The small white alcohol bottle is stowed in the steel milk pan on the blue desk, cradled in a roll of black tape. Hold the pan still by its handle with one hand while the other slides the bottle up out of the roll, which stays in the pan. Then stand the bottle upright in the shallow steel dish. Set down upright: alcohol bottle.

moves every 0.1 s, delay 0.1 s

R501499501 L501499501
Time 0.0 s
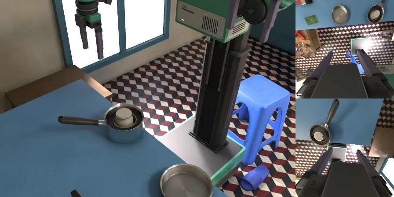C539 R453624464500600500432500574080e466575537 L559577407500600500432500574080e617540448

R500501501 L500501501
R500507501e500508499 L500507502e499507499
R501514501e500516499 L501514502e499515500
R501520501e500520499 L501519501e499520500
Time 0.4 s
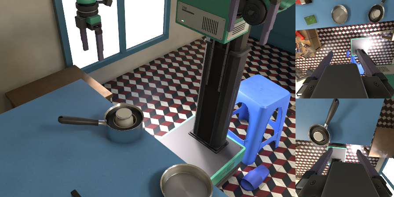C539 R453627464500600500432500574080e466576537 L559580407500600500432500574080e617541448

R500524501e500522500 L500524501e500522499
R500524501e500523500 L500524501e500522499
R501522501e500522500 L501522501e500521499
R501518502e500520499 L501519502e499520499
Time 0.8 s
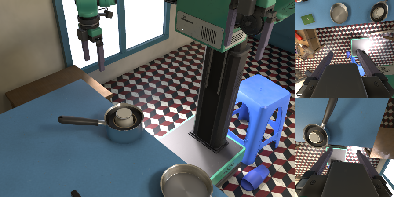C539 R453637464500600500432500574080e466586537 L559590407500600500432500574080e617551448

R501519502e500520499 L501519502e498520499
R500519501e500521499 L500519501e498520500
R500519501e500521499 L500519501e498520500
R500520501e500521499 L500520501e499520499
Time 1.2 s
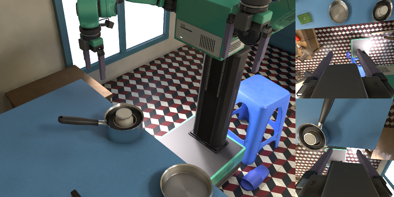C539 R453646464500600500432500574080e466595537 L559599407500600500432500574080e617560448

R501519501e500520499 L501518501e499519500
R501517501e500519499 L501517501e498519500
R501514501e501518498 L501514502e497519500
R500508501e501513498 L500508502e496513500
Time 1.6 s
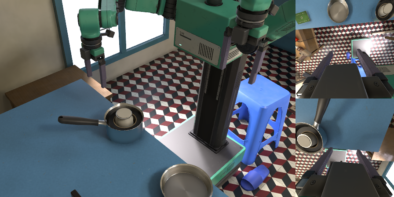C539 R453655464500600500432500574080e466606537 L559608407500600500432500574080e617571448

R500502501 L500502501
hold
hold
hold
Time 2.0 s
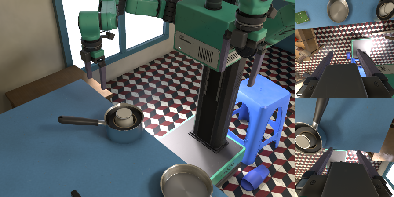C539 R453656464500600500432500574080e466607537 L559609407500600500432500574080e617572448

hold
R499499498499501500500 L494503503500502501495e499504495
R498498494498502500500 L485507505499504503500e499507490
R495497487496503500500 L472513507499508506500e497506489
R492496481495504500500 L461518509499512509500e494508486
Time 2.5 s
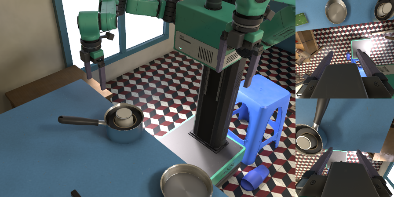C539 R452655462500600499433501575080e466607536 L556610408498600500435499576075e617574446

R491495478494505499500 L453522512499515511500e492511483
R490495476492507499500 L449524513498516512500e490509484
R490496474491508500500 L448526514498517513500e488506487
R490497475491508500500 L448527514498519514500
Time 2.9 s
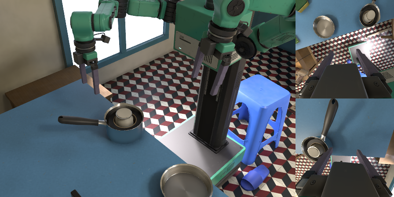C539 R448654452501599490440509579080e468607529 L536620412484599499452493588075e613577440

R490498475491508499500 L449528515498520515500
R491499475490508499500 L450529515498520516500
R492501476489509500500 L452531515498521517500
R492503479489510500500 L453532516498523517500
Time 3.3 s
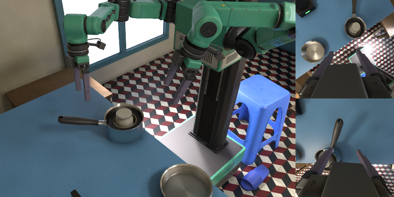C539 R444653441501597477450521584080e471608523 L514632418465594504482489598075e607580435

R493505482489510499500 L456533516498524518500
R494506484489509499500 L461534515498524518500
R497508487490508500500 L468532514498523518500
R498507491491508500500 L475528512498520516500e486522486
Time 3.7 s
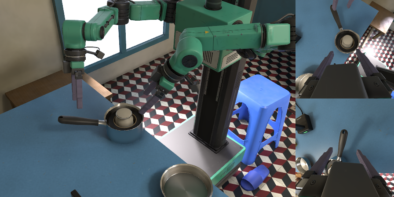C539 R441656431497592460464536586080e469613525 L493649425445581520524492597075e598590425

R499506495493506500500 L484520508498515512500e489516491
R500504499496503500500 L491512505498509508500
R501502500498501499500 L497505503499504504500
hold
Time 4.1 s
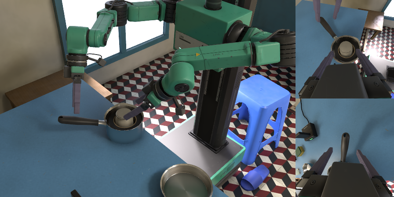C539 R440659429494588453471544585080e468615528 L486657428438573529543500590075e595595423

R501499501
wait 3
R501499502 L501499502
R501498503 L501499503
hold
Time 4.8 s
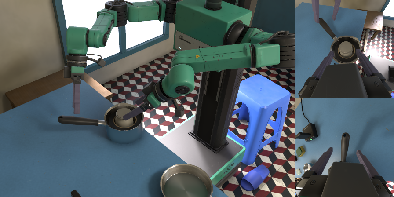C539 R440659429494588452471544585080e468615528 L486657428438573530543500590075e595595423

hold
hold
R501505498500500501476 L497503503500501500497
R502511494e503503491 L494508505
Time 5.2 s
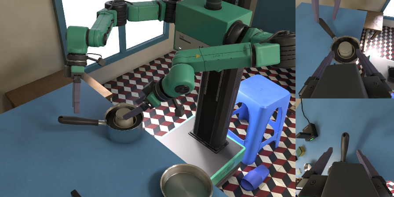C539 R440658429494588452471544585080e468615528 L486657429438573530543500590075e595595423

R501519490e506504488 L489513507
R500525487 L486517509
R500524487 L486516509
R500519490 L489513507
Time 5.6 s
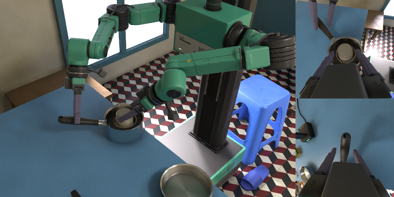C539 R440669423494588453471544585056e471618522 L480665432439573530544500590072e587597422

R500512494 L493508505
R500506497 L496504504
R501502500
R501500501
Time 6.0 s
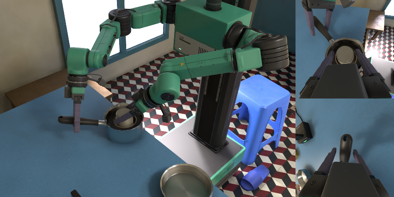C539 R440673421494588453471544585056e472620519 L478667433438573530544500590072e584597422

hold
hold
R501499501500500500460 L501500501500500500481
R501499501500500500460
R501499501500500500460
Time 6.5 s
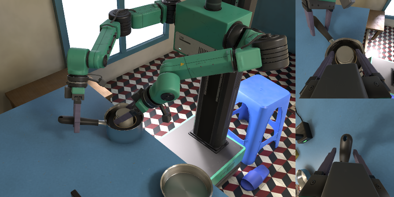C539 R440673421494588453471544585053e472620519 L478667433438573530544500590072e584597422

R501499502500500500462
hold
hold
L501498501500500500497
L501495501
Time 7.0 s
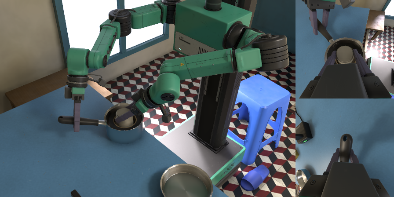C539 R440673421494588453471544585031e472620519 L478667433438573530544500590055e584597422

L500490501
L500480501
L500470501
L501460500e505487504
